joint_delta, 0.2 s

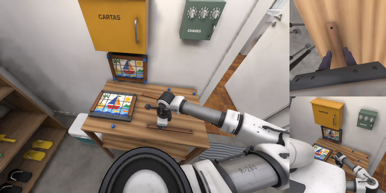R joints 84 96 -104 139 -97 76 -26, 543 -84 44, 1 1 -100, 99 -15 0, 38. Torso joints 647. Base. Camera 247 1 635, 65 1 -76, 2 -100 0

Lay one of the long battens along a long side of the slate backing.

R500501497501497500492500
